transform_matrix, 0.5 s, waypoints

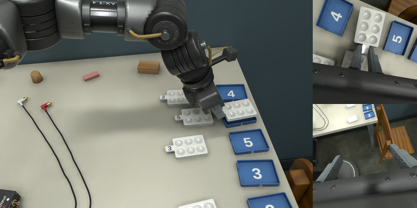R 522 -36 1161, 2 73 -68, 100 0 3, 110. L 528 633 888, 42 4 -91, 12 -99 1, 14. Camera 384 170 1414, -1 69 -72, 100 -6 -7
right matrix: -0.019 1.000 0.022 0.522 0.682 -0.003 0.731 -0.036 0.731 0.029 -0.682 1.161; gripper: 0.110
left matrix: 0.902 0.118 0.416 0.528 0.110 -0.993 0.043 0.633 0.418 0.007 -0.908 0.888; gripper: 0.014

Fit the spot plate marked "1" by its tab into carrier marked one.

left matrix: 0.901 0.118 0.417 0.528 0.110 -0.993 0.043 0.632 0.419 0.007 -0.908 0.878; gripper: 0.000
